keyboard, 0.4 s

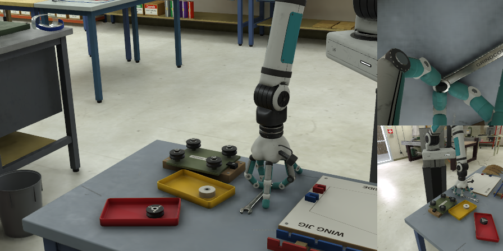R 187 690 1369, 0 100 0, -86 0 52, 15, tips 0 -12 131, 111 -36 131, 10 15 133, -10 13 132, -110 -35 132. Base. Camera 690, -1 35 94, 100 4 0

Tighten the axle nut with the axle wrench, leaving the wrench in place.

> a1 w1 x15
